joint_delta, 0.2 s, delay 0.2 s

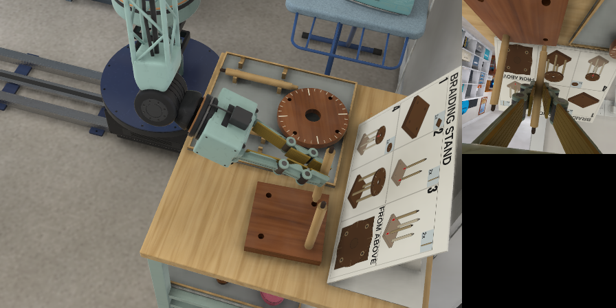R joints -25 56 109 110 66 -165, 695 631 151, 1 95 -30, -100 1 0, 16. Torso joints 156. Camera 1318 610 1092, -54 -14 -83, -29 96 3

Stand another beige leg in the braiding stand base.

R500512497504503491484
